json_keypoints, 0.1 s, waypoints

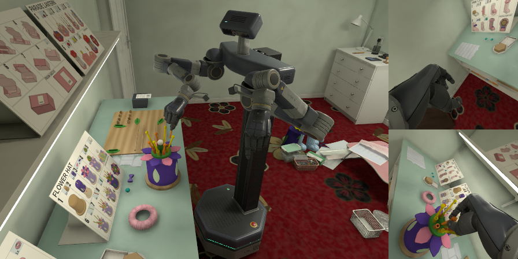R 443 104 1106, 32 7 -95, 73 62 29, 0, tips 15 36 124, 17 54 126, 6 44 67, -10 42 60, -21 40 54. L 302 520 1219, 0 0 -100, -64 -77 0, 26, tips 15 -18 125, 15 -75 126, 6 -44 74, -10 -40 66, -22 -39 60. Base. Camera 736 1095 1730, -32 -79 -53, -93 38 0
{"right": {"points": [404.6, 96.0, 1219.7, 435.6, 97.9, 1103.4, 450.2, 110.2, 1109.2], "thumb": [15.2, 36.3, 124.2], "index": [16.8, 53.8, 125.9], "middle": [6.5, 44.2, 67.4], "ring": [-9.8, 41.8, 60.1], "little": [-21.1, 40.1, 54.3]}, "left": {"points": [301.5, 520.1, 1338.6, 287.2, 502.1, 1218.6, 316.8, 537.5, 1218.6], "thumb": [14.7, -18.4, 124.6], "index": [14.8, -75.2, 125.5], "middle": [6.4, -43.8, 74.4], "ring": [-9.6, -39.9, 65.9], "little": [-21.7, -39.0, 59.7]}, "base": [0.0, 0.0, 0.000]}

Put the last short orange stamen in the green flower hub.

{"right": {"points": [416.0, 97.4, 1189.9, 446.6, 98.9, 1073.4, 461.5, 111.0, 1079.2], "thumb": [16.0, 41.0, 123.0], "index": [17.3, 49.4, 123.7], "middle": [6.5, 44.2, 66.6], "ring": [-9.9, 41.9, 59.2], "little": [-20.8, 40.1, 54.3]}, "left": {"points": [302.0, 520.3, 1338.4, 287.1, 502.7, 1218.3, 317.3, 538.1, 1218.4], "thumb": [14.8, -18.0, 124.5], "index": [14.7, -75.1, 125.5], "middle": [6.4, -43.8, 73.8], "ring": [-9.6, -39.9, 65.6], "little": [-21.5, -39.0, 59.7]}, "base": [0.6, 0.2, 0.000]}
